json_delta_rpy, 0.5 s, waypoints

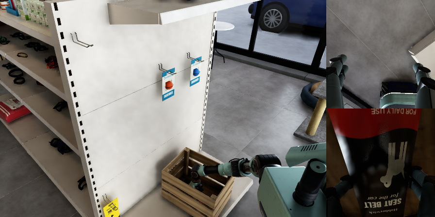R 311 -602 35, 0 0 -100, 83 56 0, 84, tips 0 -53 145, 12 47 146, -12 49 146. L 656 237 314, 0 0 -100, 0 -100 0, 126, tips 0 75 145, 12 -74 147, -12 -74 147. Camera 562 550 1494, -2 -85 -53, -100 2 0

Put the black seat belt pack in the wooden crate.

{"right": {"position": {"x": 0.8, "y": 0.1, "z": -12.6}, "grip": 0.55, "thumb": {"thumb_x": 0.0, "thumb_y": 10.2, "thumb_z": 0.6}, "index": {"index_x": 0.0, "index_y": -7.3, "index_z": 0.1}, "middle": {"middle_x": 0.0, "middle_y": -9.5, "middle_z": 0.4}}, "left": {"position": {"x": 0.0, "y": 0.0, "z": -0.2}, "rotation": {"roll": -0.1, "pitch": -0.1, "yaw": 0.0}}}
